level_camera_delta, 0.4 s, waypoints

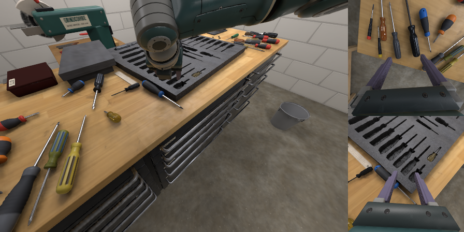R -15 207 358, 5 74 67, 100 0 -8, 48. L -414 159 -68, -3 100 8, 38 -6 92, 80. Camera 283, 0 76 65, 100 0 0

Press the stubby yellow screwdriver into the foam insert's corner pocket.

R430501441502448500500 L500500500500500500500
